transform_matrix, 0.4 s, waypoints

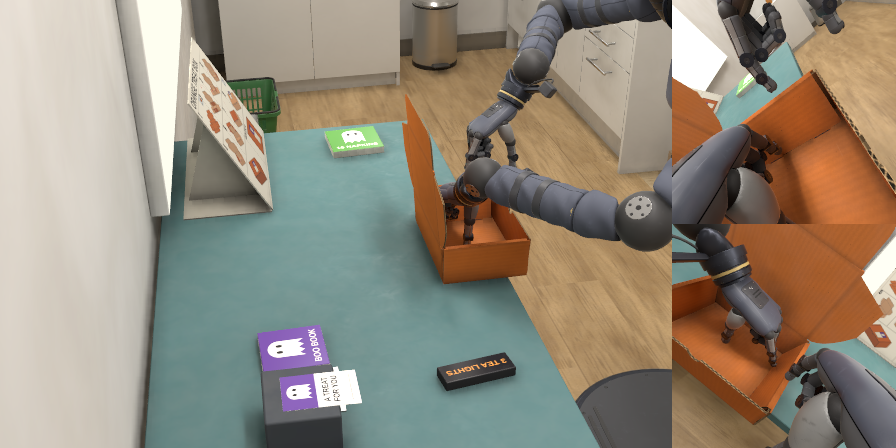R 449 -148 102, -4 16 -99, 98 22 0, 57, tips 15 -2 124, 15 96 125, 6 44 74, -10 40 67, -21 39 59. L 537 -53 23, 7 -14 -99, -19 97 -15, 65, tips 15 9 124, 14 -99 126, 6 -44 74, -10 -40 66, -21 -39 59. Base. Camera 875 1506 952, -5 -87 -50, -100 8 -4
right matrix: -0.218 0.975 -0.038 0.449 0.962 0.222 0.156 -0.148 0.161 -0.003 -0.987 0.102; gripper: 0.057; thumb: 0.015 -0.002 0.124; index: 0.015 0.096 0.125; middle: 0.006 0.044 0.074; ring: -0.010 0.040 0.067; little: -0.021 0.039 0.059
left matrix: -0.979 -0.191 0.068 0.537 -0.199 0.970 -0.140 -0.053 -0.039 -0.150 -0.988 0.023; gripper: 0.065; thumb: 0.015 0.009 0.124; index: 0.014 -0.099 0.126; middle: 0.006 -0.044 0.074; ring: -0.010 -0.040 0.066; little: -0.021 -0.039 0.059
base: 0.000 0.000 0.000

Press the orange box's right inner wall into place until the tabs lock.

right matrix: -0.218 0.975 -0.041 0.451 0.963 0.221 0.156 -0.147 0.161 -0.005 -0.987 0.101; thumb: 0.015 -0.003 0.124; middle: 0.006 0.044 0.075
left matrix: -0.979 -0.192 0.067 0.539 -0.200 0.970 -0.140 -0.052 -0.038 -0.150 -0.988 0.022; gripper: 0.063; thumb: 0.014 0.005 0.125; index: 0.014 -0.105 0.124
